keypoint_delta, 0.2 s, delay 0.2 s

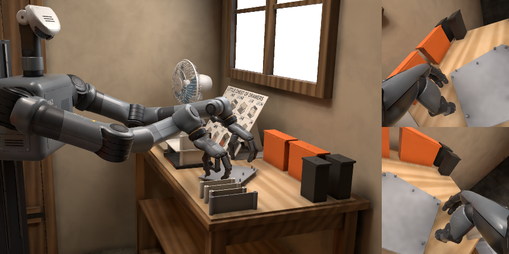R 92 456 1355, 5 100 6, 81 -1 -58, 50, tips 17 13 124, 27 80 125, 6 80 124, -13 40 67. L 203 456 1558, -2 100 -7, -93 0 37, 50, tips 17 -13 124, 27 -80 124, 6 -81 125, -13 -40 67. Base. Camera 1262, 0 21 98, 100 -1 0

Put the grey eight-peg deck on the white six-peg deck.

R500523501500501500501501501t500500500i500500500m500500500r500500500 L500524500498499500498500500t500500500i500500500m500501499r500500500
